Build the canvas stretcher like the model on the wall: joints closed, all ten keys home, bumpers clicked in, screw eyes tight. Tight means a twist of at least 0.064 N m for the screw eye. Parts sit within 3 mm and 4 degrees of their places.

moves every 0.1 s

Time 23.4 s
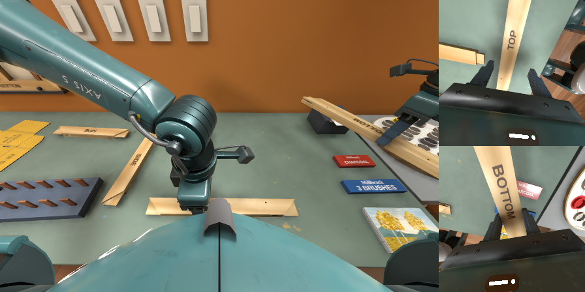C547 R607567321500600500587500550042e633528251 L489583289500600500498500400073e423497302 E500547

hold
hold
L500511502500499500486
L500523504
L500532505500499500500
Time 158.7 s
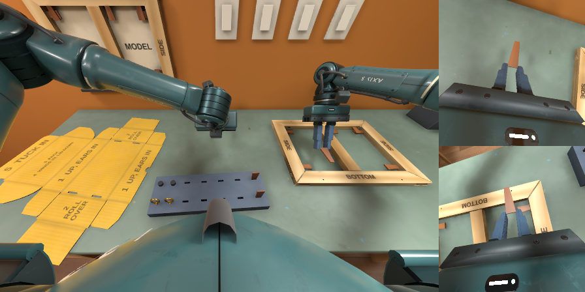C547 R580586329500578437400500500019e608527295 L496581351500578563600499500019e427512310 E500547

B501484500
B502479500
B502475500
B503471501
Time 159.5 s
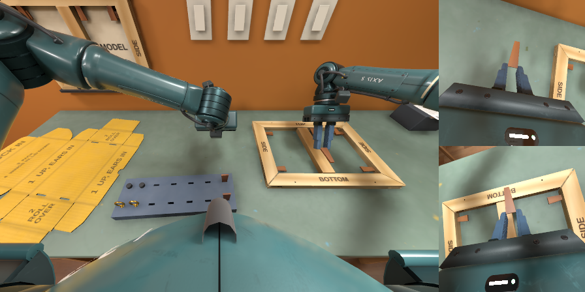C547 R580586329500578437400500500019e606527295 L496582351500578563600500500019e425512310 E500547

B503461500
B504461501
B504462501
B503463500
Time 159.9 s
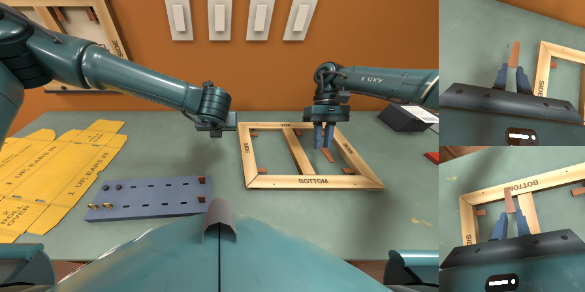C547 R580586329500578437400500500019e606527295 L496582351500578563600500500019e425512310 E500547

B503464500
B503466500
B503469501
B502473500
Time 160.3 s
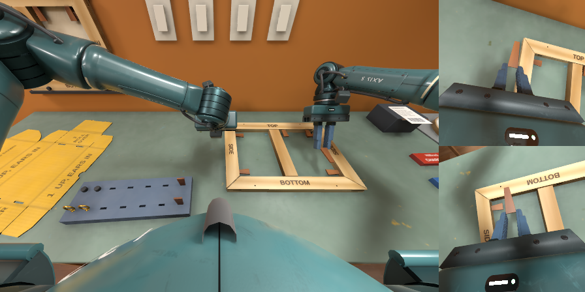C547 R580586329500578437400500500019e607527295 L496582351500578563600500500019e426512310 E500547

B502477500
B502481500
B501485501
B501490500
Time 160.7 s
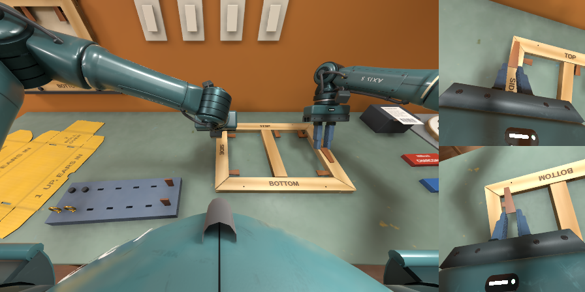C547 R580586329500578437400500500019e608527295 L496582351500578563600500500019e427512310 E500547

B500495500
hold
hold
hold
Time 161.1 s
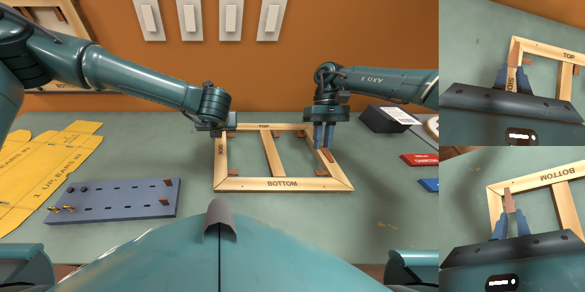C547 R580586329500578437400500500019e608527296 L496582351500578563600500500019e427512310 E500547

hold
R499511500 L499505501
R498522499 L497510502
R497528499 L497513503
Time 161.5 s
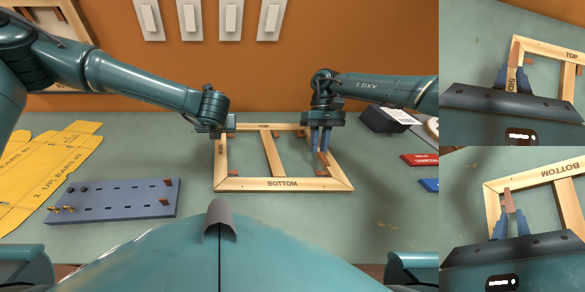C547 R579592329500578437400500500019e608529296 L495584352500578563600500500019e427513310 E500547

R497525499 L497511503500501500500
R498516499 L498507502
hold
hold
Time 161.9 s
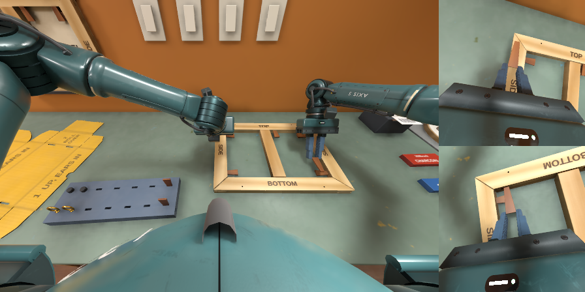C547 R578597329500578437400500500019e607532297 L495587353501578563600500499019e426515311 E500547

hold
hold
R504505499500500500509
R507511498500499500500
R506513497
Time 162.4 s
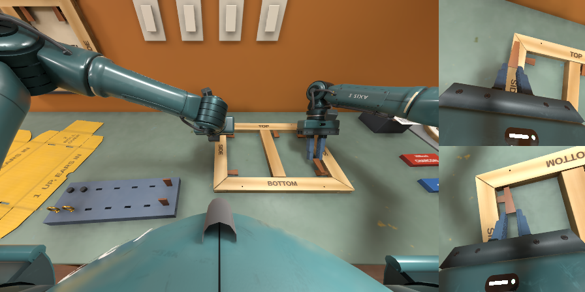C547 R580599328500578437400500499020e608533297 L495587353501578563600500499019e426515311 E500547

R503511496
R501507494500500500509
R500503493
R499501492
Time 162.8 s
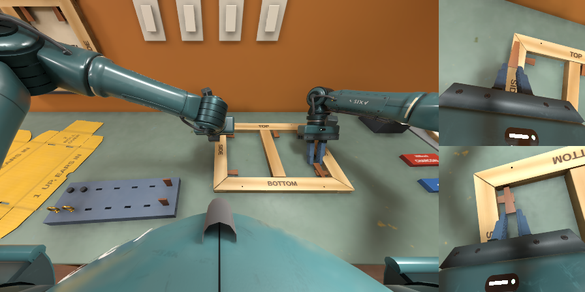C547 R580602326500578437400500499020e609534295 L495587353501578563600500499019e426515311 E500547

R500501492
hold
hold
hold
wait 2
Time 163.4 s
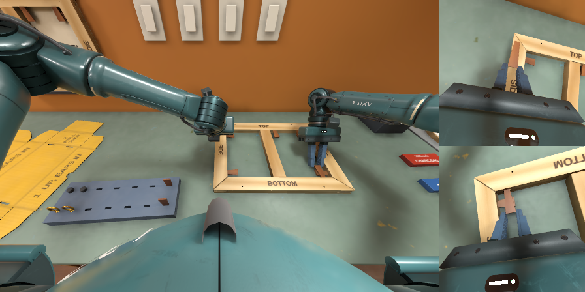C547 R580602324500578437400500499020e610534294 L495587353501578563600500499019e426515311 E500547

R500500495500499500500
R500500490
R500500491
R500500494
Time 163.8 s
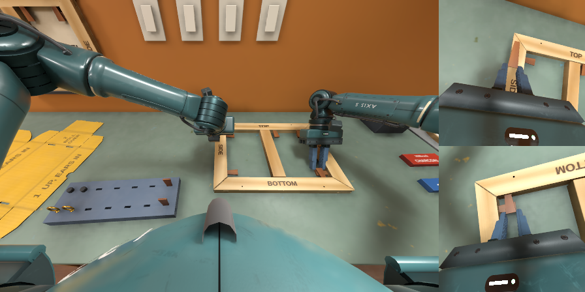C547 R580602321501578437400500498020e612534292 L495587353501578563600500499019e426515311 E500547

hold
hold
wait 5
R500500500500500500490
R500500500500500500510
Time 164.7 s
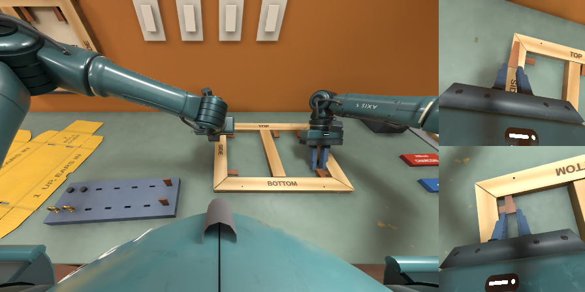C547 R580602321501578437400500498020e613534292 L495587353501578563600500499019e426515311 E500547

hold
hold
hold
hold
R500500500500500500491
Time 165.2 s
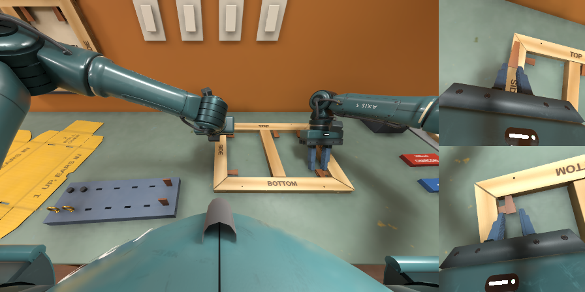C547 R580602321501578437400500498030e613534292 L495587353501578563600500499019e426515311 E500547

hold
hold
hold
hold
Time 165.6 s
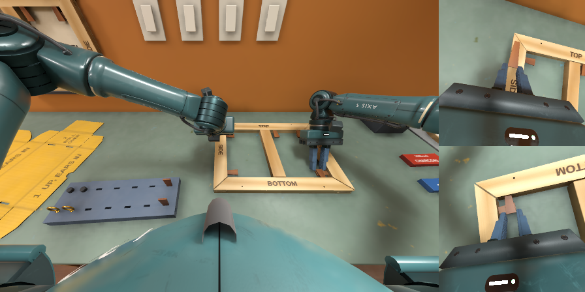C547 R580602321501578437400500498021e613534292 L495587353501578563600500499019e426515311 E500547

R500491500e500491499 L508505500
R500481500e501488498 L518510500
R501472500 L530517499
R501468500 L537520499
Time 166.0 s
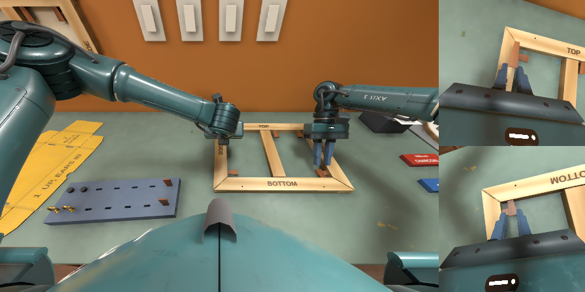C547 R581594321501578437400499498021e613530291 L504592353501578562600500499019e433518313 E500547

R500466500 L534519499
R500466500 L525513499
R500470499 L513507499e514502500
R500477499 Le504500500
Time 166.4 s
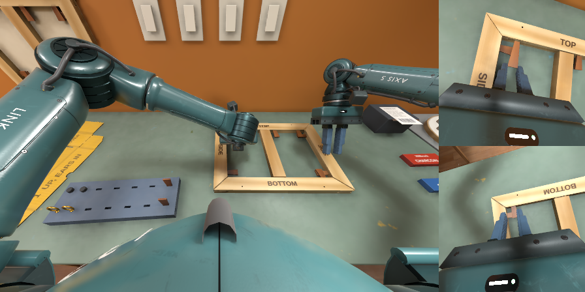C547 R581580321501578438400500498021e614525289 L513596352501578563600500499019e445523315 E500547

R500487499
hold
R500500500
hold
hold
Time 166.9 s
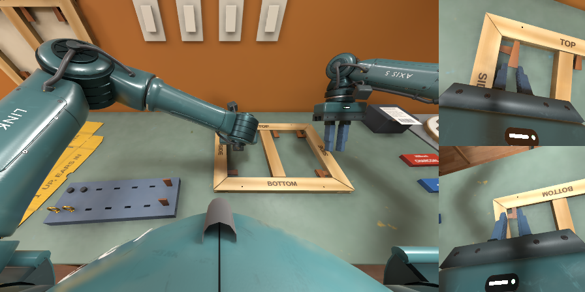C547 R581578321501578437400500498021e614524289 L513597352501578563600500499019e445524315 E500547

L496505501500498501509
L492509502499496502500
L493511503
L497509503
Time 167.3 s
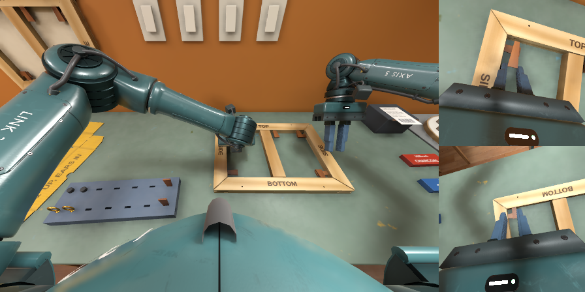C547 R581578321501578437400500498021e614524289 L510600353497578562600502503020e445525315 E500547

L499506503500499500509
L500502501
L500502500500500500500
hold
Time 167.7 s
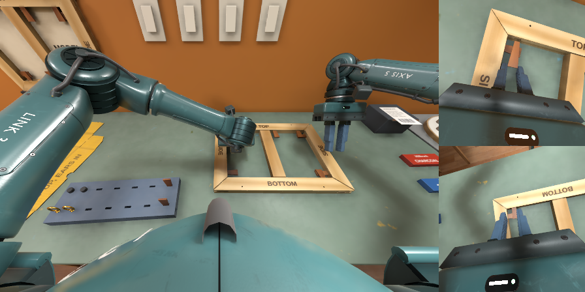C547 R581578321501578437400500498021e614524289 L510601354497578562600501503020e445526315 E500547

hold
L500502503500500500500
L500502505
L500502508
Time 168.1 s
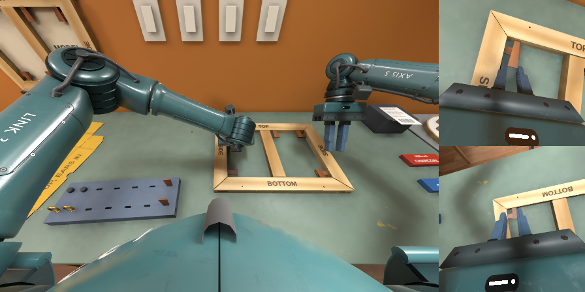C547 R581578321501578437400500498021e614524289 L510601355497578562600501503020e445526315 E500547

L499502508
L499502506
hold
hold
L500502501
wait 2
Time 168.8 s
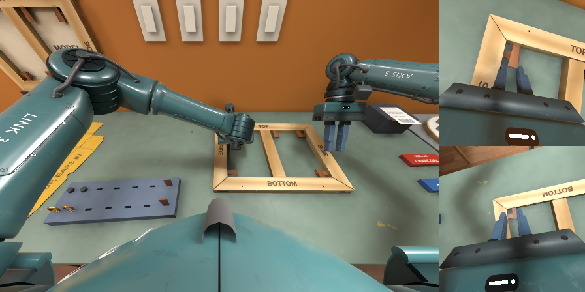C547 R581578321501578437400500498021e614524289 L510601357497578562600501503020e445527315 E500547

L500501505
L499500510
L499500510
L500500506
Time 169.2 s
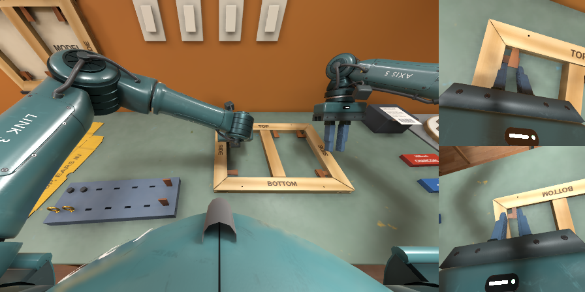C547 R581578321501578437400500498021e614524289 L510601360497578562600501503020e445527315 E500547

L500500502501500500500
hold
hold
hold
hold
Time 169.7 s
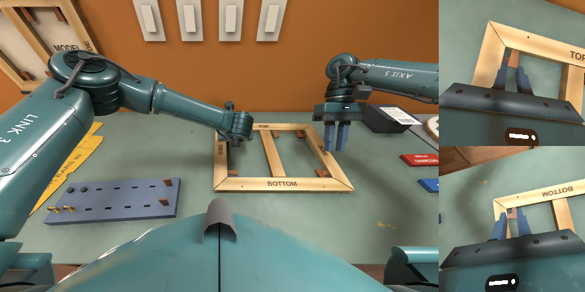C547 R581578321501578437400500498021e614524289 L510601360497578563600501503020e445527315 E500547

L500500500500500500490
L500500500500500500510
hold
hold
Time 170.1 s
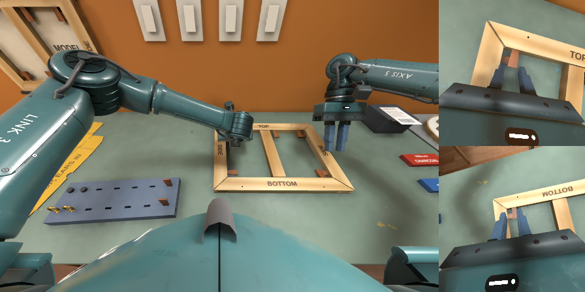C547 R581578321501578437400500498021e614524289 L510601360497578563600501503030e445527315 E500547

hold
hold
L500500500500500500491
hold
hold
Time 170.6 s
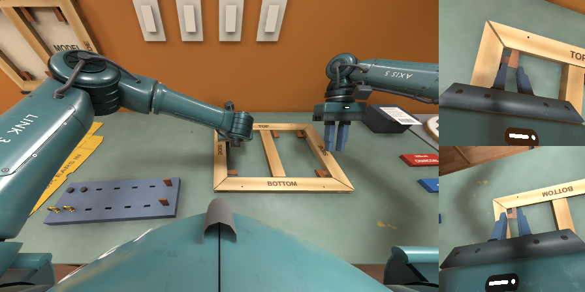C547 R581578321501578437400500498021e614524289 L510601360497578563600501503021e445527315 E500547

hold
hold
R489501498504507500513 L500489500e499489498
R479502497508514500500 L500477500
R474502496510518499500e508495489 L500467500
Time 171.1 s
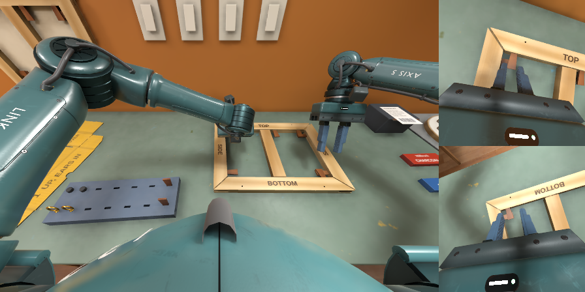C547 R575578320493582443401500511034e616524287 L510594360497578563600501503021e444523315 E500547

R472502496510519498500 L497465500499501500500
R466503495512524497500 L483469496497502500500
R459504495514529496500 L467478490495504500500
R456504494515532494500 L453486485492506500500
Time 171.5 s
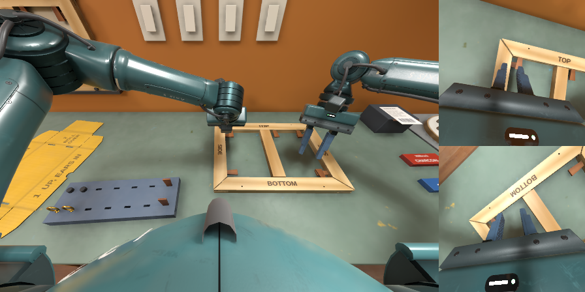C547 R562580318483590460409500541034e619522282 L503583358499580560600501500021e434516312 E500547

R457503495515533492500 L444492482491508500500e437490483
R458503494514533490500 L439494481490509501500e434491476
R458502494512533489500e482477514 L438494480490509501500
R459502493510533487500 L437494480489508502500
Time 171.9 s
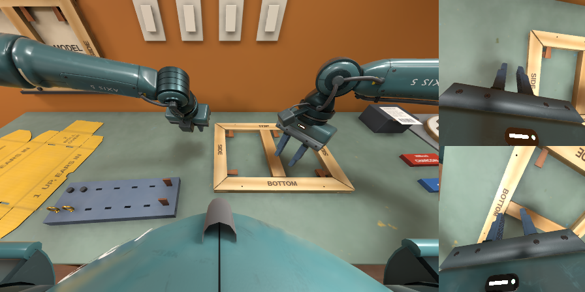C547 R544581315484598488437500577034e617516283 L479580350505588548599501488021e407512303 E500547

R460502493509533486500 L437495479489508502500
R461502491507533486500 L436494480490508502500
R462502490505533485500 L436494480490508503500
R462502490503533484500e429471529 L436494480490508503500e460510455
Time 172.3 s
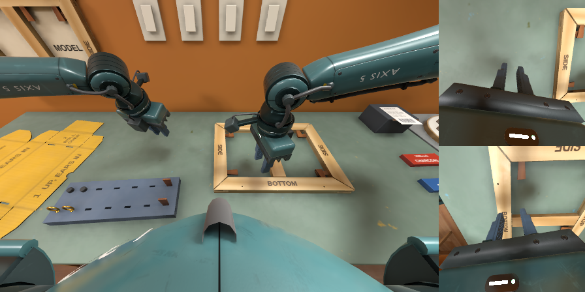C547 R528582311504600501478500598034e596504296 L453578341508594534597500476021e385516286 E500547

R461501489502533484500 L436494480489508503500
R461501487500533484500 L435493480490508504500
R461501486497533484500 L435493479490508504500
R461501485495533485500 L436494479490508505500
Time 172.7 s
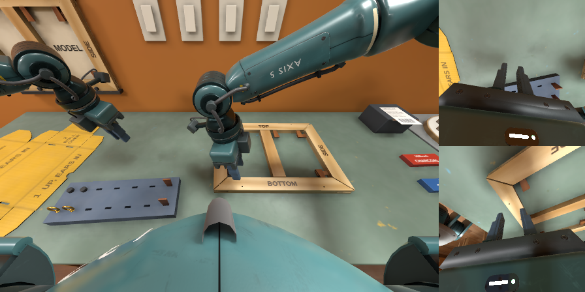C547 R510583306530595490531500595034e565498305 L423575330507598517593499463021e372522267 E500547

R460501484494532485500 L436494480490508505500
R459501484492532486500 L440494481491508505500
R458500484490532487500 L445494483491507505500
R458500483488532489500 L454494486493506505500
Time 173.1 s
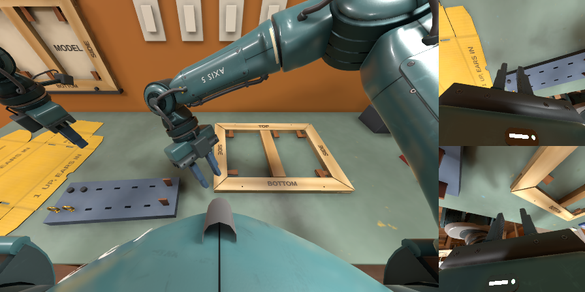C547 R492583299538585462571500571034e542504307 L400573322503600504588499453021e367529255 E500547

R457500483487532490500e465525501 L463495489494504504500
R456500483486532491500 L478497494
R455499484486531493500
R462500487487527496500e490530505
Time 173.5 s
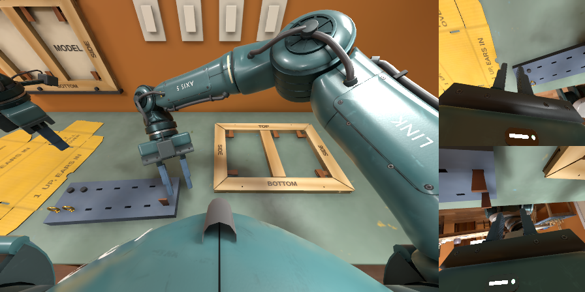C547 R476583292526571435593500537034e529516307 L392572320501600500587499451021e366531251 E500547

R469500490490522497500e497529506
R473500492491519498500e499522504
R475499493492516499500 L500500500500501500500
R485499495495510500500
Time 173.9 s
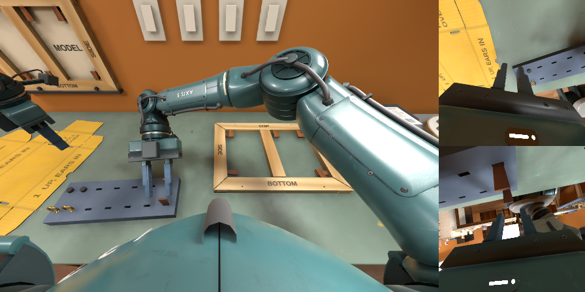C547 R463582289507560420600499508034e527525309 L392572320500600500587499450021e366530252 E500547

R494500498498504501500 L500500500500500500500
hold
hold
R501500500500500500500
hold
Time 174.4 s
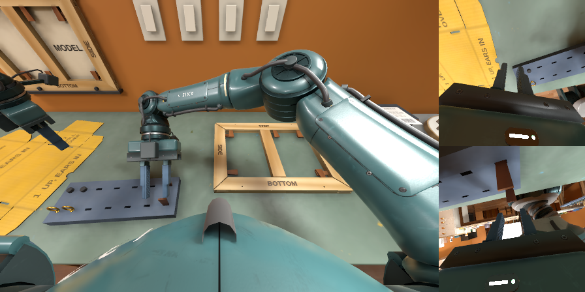C547 R463582288505559419600500506034e528526309 L392572320500600500587499450021e366530252 E500547

hold
hold
R502508500500500500495
R504516500499500500500
